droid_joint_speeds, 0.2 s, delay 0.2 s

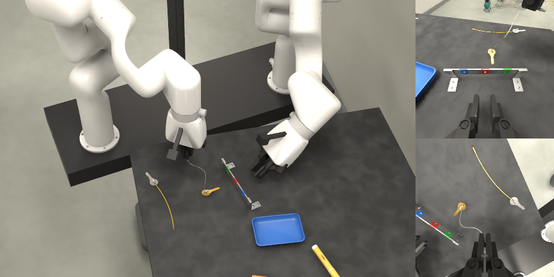R joints 26 -18 0 134 0 65 69, 396 -162 129, 0 0 -100, -68 -73 0, 3. L joints 35 6 -10 132 73 43 -119, 475 26 51, 5 -73 -68, -100 -6 -1, 18. Camera 1507 -576 1560, -60 26 -76, 39 92 0

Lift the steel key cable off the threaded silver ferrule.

[-0.11, 0.20, 0.07, -0.12, -0.02, -0.09, 0.66, 1.00, 0.00, 0.00, 0.00, 0.00, 0.00, 0.00, 0.00, 0.80]
